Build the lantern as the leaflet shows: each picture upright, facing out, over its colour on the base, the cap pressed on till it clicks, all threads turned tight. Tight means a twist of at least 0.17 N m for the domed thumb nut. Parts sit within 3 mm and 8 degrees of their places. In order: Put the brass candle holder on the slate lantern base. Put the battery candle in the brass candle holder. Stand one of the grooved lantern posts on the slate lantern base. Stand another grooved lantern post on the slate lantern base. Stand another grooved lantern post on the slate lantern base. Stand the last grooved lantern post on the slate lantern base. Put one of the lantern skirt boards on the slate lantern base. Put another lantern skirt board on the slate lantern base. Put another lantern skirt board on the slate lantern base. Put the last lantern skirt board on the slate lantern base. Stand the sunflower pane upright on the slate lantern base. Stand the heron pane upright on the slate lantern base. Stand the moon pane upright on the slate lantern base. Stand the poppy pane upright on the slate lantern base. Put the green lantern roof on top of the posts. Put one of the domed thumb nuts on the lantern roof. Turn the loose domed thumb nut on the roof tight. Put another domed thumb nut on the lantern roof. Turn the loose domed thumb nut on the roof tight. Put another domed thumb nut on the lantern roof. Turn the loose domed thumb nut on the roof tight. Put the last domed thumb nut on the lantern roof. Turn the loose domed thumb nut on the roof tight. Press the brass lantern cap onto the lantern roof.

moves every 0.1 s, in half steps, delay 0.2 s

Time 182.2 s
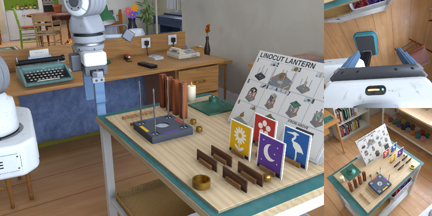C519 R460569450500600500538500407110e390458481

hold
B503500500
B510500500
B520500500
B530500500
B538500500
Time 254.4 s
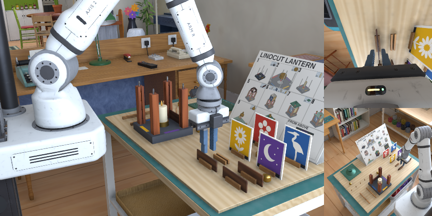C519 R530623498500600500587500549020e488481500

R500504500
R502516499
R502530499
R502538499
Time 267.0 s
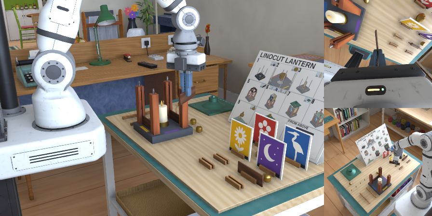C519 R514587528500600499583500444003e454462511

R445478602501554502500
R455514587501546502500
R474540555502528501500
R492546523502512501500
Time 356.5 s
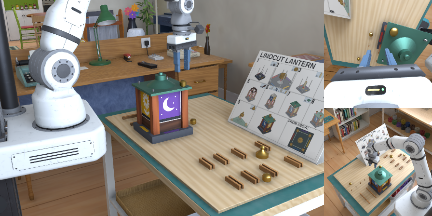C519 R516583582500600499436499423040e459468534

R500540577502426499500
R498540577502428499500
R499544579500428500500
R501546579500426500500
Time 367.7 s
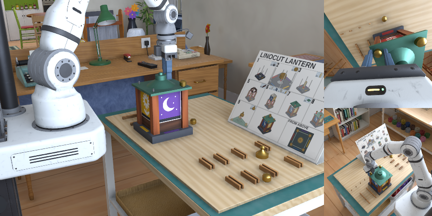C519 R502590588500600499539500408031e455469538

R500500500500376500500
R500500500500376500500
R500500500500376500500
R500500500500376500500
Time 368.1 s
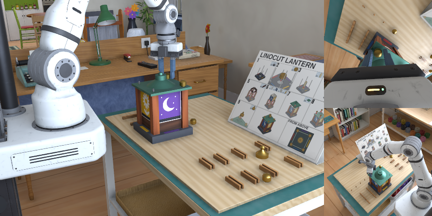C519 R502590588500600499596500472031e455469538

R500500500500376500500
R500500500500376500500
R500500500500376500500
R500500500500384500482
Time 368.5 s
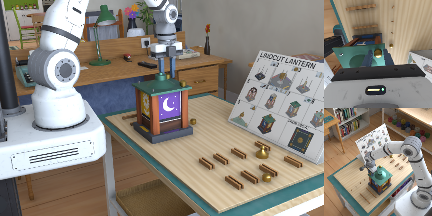C519 R502590588500600499575501566031e455469538

R500500500500424500500
hold
hold
R499498498500500500500
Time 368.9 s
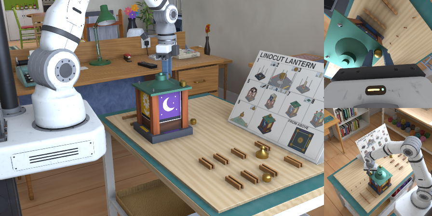C519 R502590588500600499529501596025e455469538

hold
R499498498500508500500
R499498498500550500500
R499500498500594500500
R499500498500620500500
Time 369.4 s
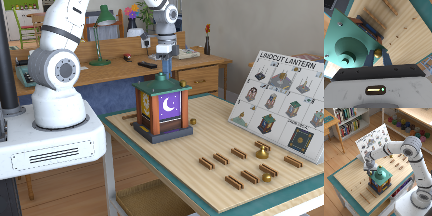C519 R502590588500600499531501595024e455469538

R499500498500624500500
R500500500500624500500
R500500500500624500500
R500500500500624500500
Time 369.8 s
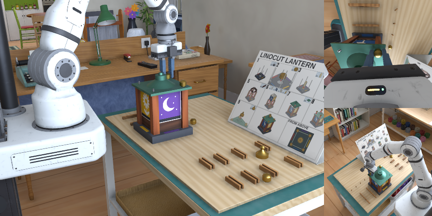C519 R502590588500600499588501548024e455469538

R500500500500624500500
R500500500500626500500
R500500500500626500500
R500500500500624500500
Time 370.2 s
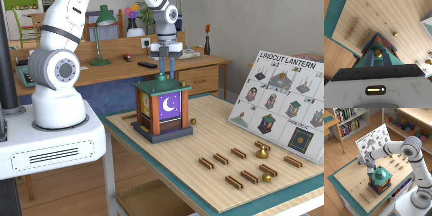C519 R502591588500600500593500463024e455469538

R500500500500624500500
R500500500500624500500
R499500498500624500500
R499500498500624500500
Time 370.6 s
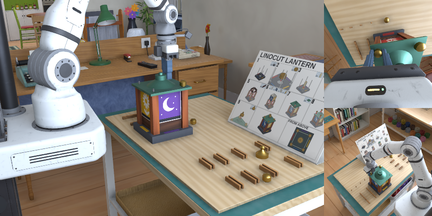C519 R502591588500600500529500404024e455469538

R499500498500626500500
R499500498500626500500
R499500498500624500500
R499500498500624500500
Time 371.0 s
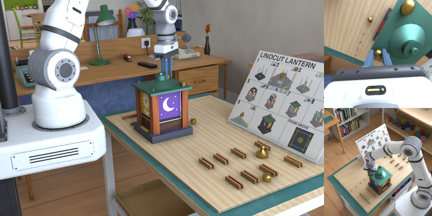C519 R502591588500600500435500424024e455469538

R499500498500624500500
R499500498500624500500
R499500498500616500500
R499500498500576500500
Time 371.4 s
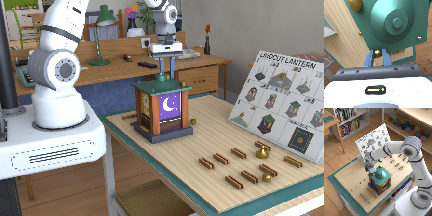C519 R502591588500600500400500502024e455469538

hold
hold
R499500498500500500500
hold
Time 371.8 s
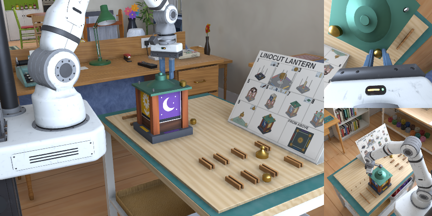C519 R502591588500600500410500545024e455469538

R499500498500500500510
R499500498500500500507
hold
hold
R500498500500490500500
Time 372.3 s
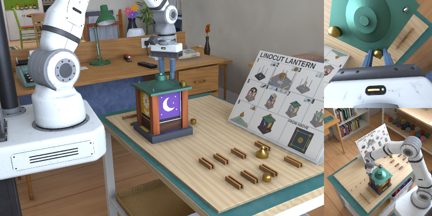C519 R502591588500600499411500545031e455469538

R500498500500450500500
R500500500500406500500
R500500500500382500500
R500500500500376500500
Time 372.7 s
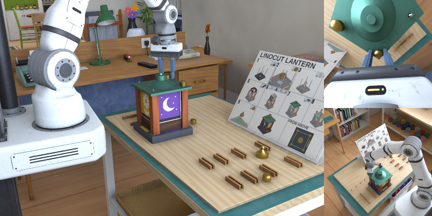C519 R502591588500600500403500524031e455469538

R500500500501374502500
R500500500500376500500
R500500500500376500500
R498500501500376500500
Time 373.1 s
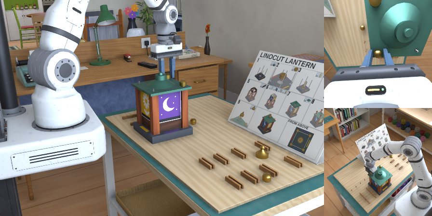C519 R502591588499600500420499440031e455469538

R500500500500376500500
R500500500500376500500
R500498500500376500500
R500498500500376500500
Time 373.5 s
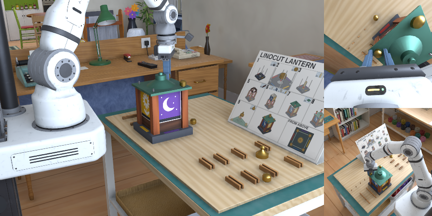C519 R502591588500600500507500400031e455469538

R500500500500374500500
R499500498500374500500
R500500500500376500500
R500500500500376500500
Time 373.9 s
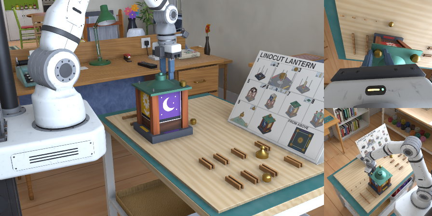C519 R502591588500600500582500443031e455469538

R500500500500376500500
R500500500500376500500
R500498500500376500500
R500500500500376500500
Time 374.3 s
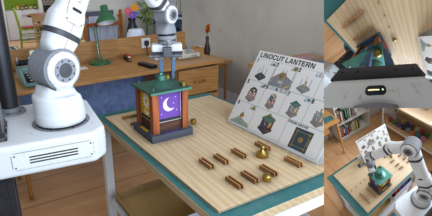C519 R502591588499600500599501516031e455469538

R500500500500376500500
R499500498500384500482
R498498501500424500500
hold
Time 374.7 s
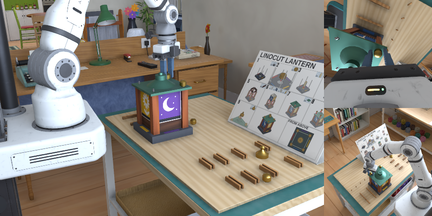C519 R502591588499600499550501587031e456469538

R498500499
R498500499500508500500
R498500499500550500500
R498500499500596500500
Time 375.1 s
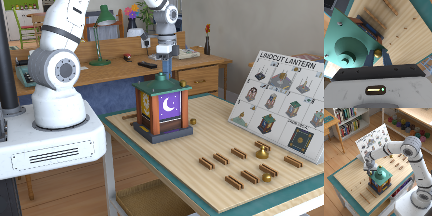C519 R502591588500600499530501595024e455469538

R498500501500620500500
R498500501500626500500
R498500501500626500500
R500500500500626500500
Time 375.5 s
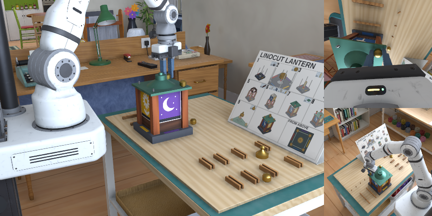C519 R502591588499600499581501559024e455469538

R500500500500626500500
R500500500500626500500
R500500500500626500500
R500500500500624500500
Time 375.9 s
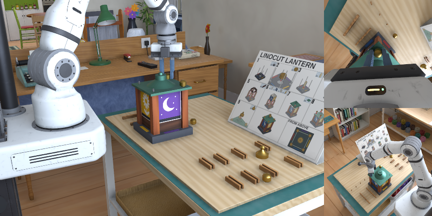C519 R502591588499600500596501473024e455469538

R500500500498624501500
R500500500498624501500
R500500500500624500500
R502500499500624500500
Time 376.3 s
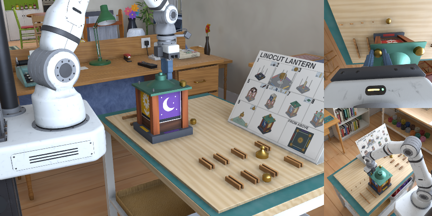C519 R502591588499600500540500408024e455469538

R502500499500626500500
R501500498498626501500
R501500498498624501500
R501500498498624501500
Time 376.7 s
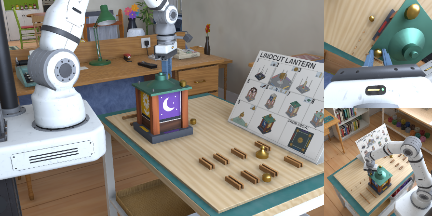C519 R502591588499600500454500411024e455469538

R501500498498624501500
R499500498498624501500
R499500498498624501500
R499500498500616500500
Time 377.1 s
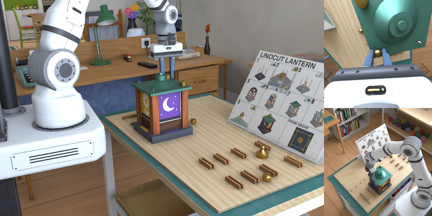C519 R502591588500600500400500490024e455469538

R499500498500576500500
hold
R499500498500506500500
hold
